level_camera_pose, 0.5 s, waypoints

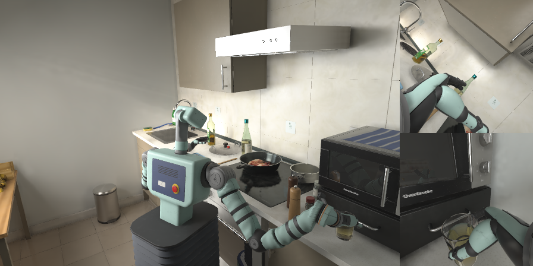R 541 646 940, 29 65 70, 92 0 -39, 59, tips 12 2 105, 17 75 108, 3 72 105. L 12 525 1770, 96 -16 -23, -22 7 -97, 81, tips 13 10 103, 18 -89 104, 3 -89 105. Base. Camera 741, -1 26 97, 100 5 0
R635661485529565570592500461059t500500500i500500500m500500500 L503631692596484477478507403081t500500500i500500500m500500500 B500500500

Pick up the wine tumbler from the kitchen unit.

R631639485530564570592500461044t502525498i500491501m500487497
